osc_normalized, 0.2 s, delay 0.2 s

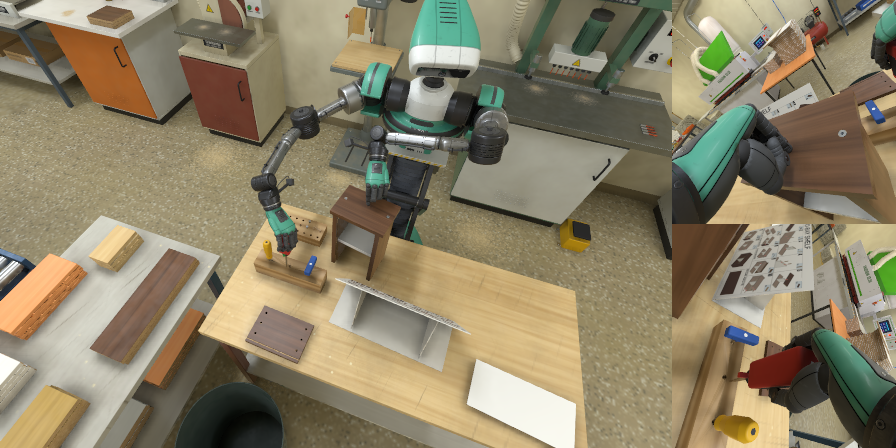R 647 -325 241, 25 -9 -96, 39 92 1, 35, tips 15 22 124, 22 76 126, 5 68 125, -12 63 121, -27 66 109. L 446 -91 335, 29 7 -95, -92 -24 -30, 0, tips 21 -44 80, 17 -51 125, 6 -44 75, -10 -40 66, -22 -39 60. Base. Camera 1208 30 1209, -58 -18 -80, -33 94 3

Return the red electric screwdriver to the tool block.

[-0.014, 0.004, -0.022, 0.005, 0.003, 0.000, 0.58, 0.000, 0.000, 0.000, 0.000, 0.000, 0.000, 0.000, 0.000, 0.000, 0.000, 0.000, 0.000, 0.000, 0.000, 0.000, 0.000, 0.000, 0.000, 0.000, 0.000, 0.000, 1.00, 0.000, 0.000, 0.000, 0.000, 0.000, 0.000, 0.000, 0.000, 0.000, 0.000, 0.000, 0.000, 0.000, 0.000, 0.000, 0.000, 0.000, 0.000]
